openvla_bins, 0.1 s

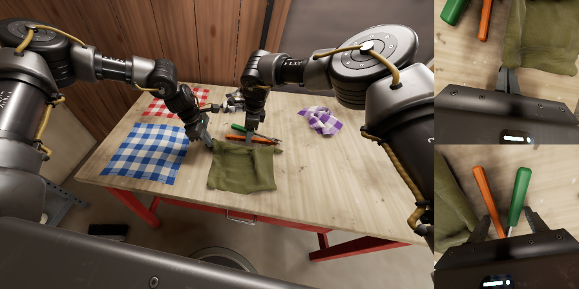R 129 -48 680, 0 64 77, 16 -76 63, 74. L -28 -6 637, 41 63 65, -17 76 -63, 2. Base. Camera 1338, 0 -64 -77

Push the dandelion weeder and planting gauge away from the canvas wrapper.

128 129 129 128 128 128 171 128 128 128 128 128 128 0 128 128 128
